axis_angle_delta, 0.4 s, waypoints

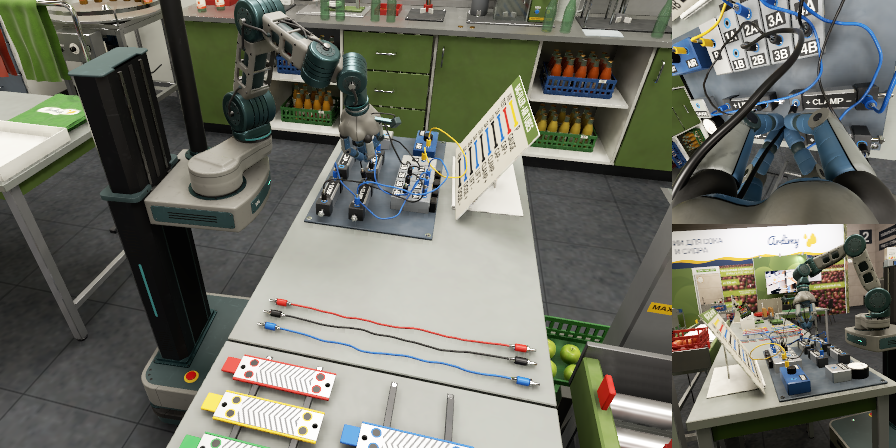R 454 93 995, 10 35 -93, -85 -45 -26, 5, tips 0 -12 158, 13 0 157, 0 12 158, -12 0 158. Base. Camera 572 -1043 1584, -14 80 -59, 99 17 -1

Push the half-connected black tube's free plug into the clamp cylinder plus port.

position: 0.1 0.2 -0.7; gripper: 0.3; thumb: 0.0 0.1 -0.1; index: -0.1 0.0 0.0; middle: 0.0 -0.1 0.0; ring: 0.1 0.0 0.0
base: 0.0 0.0 0.0
